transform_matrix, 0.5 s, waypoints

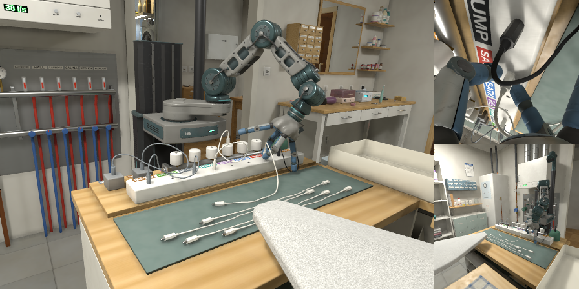R 439 168 862, -31 -43 -85, 81 -59 0, 21, tips 0 -20 158, 121 0 141, 0 20 158, -122 0 140. Base. Camera 1179 -541 1180, -80 53 -28, 54 84 4
matrix: 0.499 0.810 -0.309 0.439 0.687 -0.587 -0.429 0.168 -0.529 0.002 -0.849 0.862; gripper: 0.021; thumb: 0.000 -0.020 0.158; index: 0.121 0.000 0.141; middle: 0.000 0.020 0.158; ring: -0.122 0.000 0.140
base: 0.000 0.000 0.000

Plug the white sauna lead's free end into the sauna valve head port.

matrix: 0.515 0.803 -0.300 0.439 0.685 -0.596 -0.420 0.165 -0.516 0.011 -0.856 0.912; index: 0.124 0.000 0.138; ring: -0.124 0.000 0.139
